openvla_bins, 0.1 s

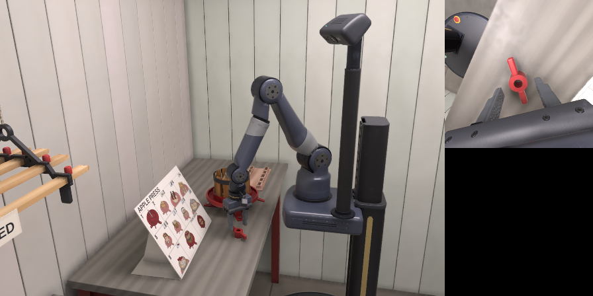R 63 311 1527, 3 95 30, -84 19 -51, 58. Base. Camera 817, -3 -95 -31

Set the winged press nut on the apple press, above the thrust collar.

128 131 129 128 128 128 136 128 128 128
